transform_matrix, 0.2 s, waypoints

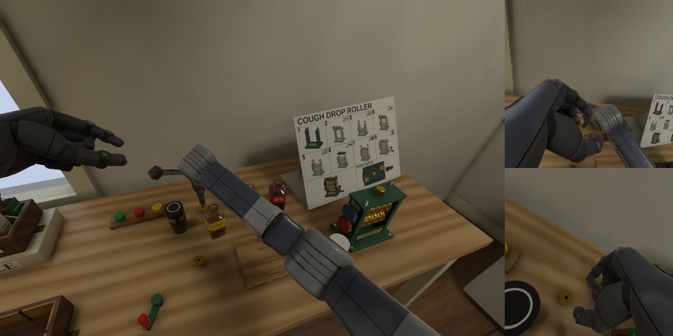R 616 174 74, 1 2 -100, 99 17 2, 25, tips 15 19 124, 15 75 125, 7 44 74, -10 40 66, -21 39 59. L 378 207 401, 41 -71 -57, -87 -50 0, 19, tips 15 -23 124, 15 -70 126, 6 -44 74, -10 -40 66, -21 -39 59. Base. Camera 120 6 582, 78 3 -63, 4 -100 0
right matrix: -0.171 0.985 0.012 0.616 0.985 0.171 0.025 0.174 0.022 0.016 -1.000 0.074; gripper: 0.025; thumb: 0.015 0.019 0.124; index: 0.015 0.075 0.125; middle: 0.007 0.044 0.074; ring: -0.010 0.040 0.066; little: -0.021 0.039 0.059
left matrix: 0.289 -0.866 0.408 0.378 -0.496 -0.500 -0.710 0.207 0.819 0.003 -0.574 0.401; gripper: 0.019; thumb: 0.015 -0.023 0.124; index: 0.015 -0.070 0.126; middle: 0.006 -0.044 0.074; ring: -0.010 -0.040 0.066; little: -0.021 -0.039 0.059
base: 0.000 0.000 0.000

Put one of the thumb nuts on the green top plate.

right matrix: -0.180 0.984 0.004 0.615 0.984 0.180 -0.003 0.184 -0.003 0.003 -1.000 0.063; gripper: 0.026; ring: -0.010 0.040 0.065; little: -0.021 0.039 0.060
left matrix: 0.289 -0.866 0.408 0.379 -0.496 -0.500 -0.710 0.206 0.819 0.003 -0.574 0.402; thumb: 0.015 -0.023 0.125; middle: 0.006 -0.043 0.074; ring: -0.010 -0.040 0.065; little: -0.021 -0.040 0.059
base: 0.000 0.000 -0.001
